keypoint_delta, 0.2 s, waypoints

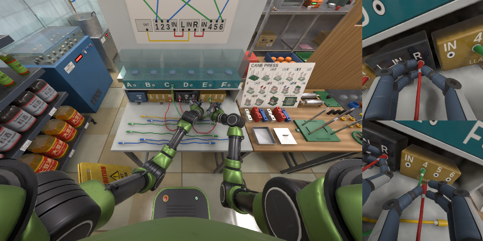R 216 622 557, -1 34 94, 91 -39 16, 7, tips 0 -8 145, 12 19 147, -12 12 146. L 94 630 619, -8 22 97, 91 41 -2, 3, tips 0 5 144, 12 -20 147, -12 -11 145. Base. Head 0 55. Camera 1504, 0 82 58, 100 0 0

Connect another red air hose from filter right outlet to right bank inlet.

R500501501506497501493503499t500514494i500500500m500481492 L497499512494496501503499501t500489496i500500500m500523489 B500500500
